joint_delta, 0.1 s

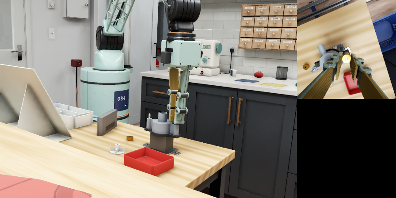R joints 32 50 81 0 49 87, 803 -493 951, 1 -1 -100, 87 -49 1, 23. Torso joints 153. Camera 1314 -1351 1196, -58 79 -19, 80 60 4

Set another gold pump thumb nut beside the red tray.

R499501497498505297477
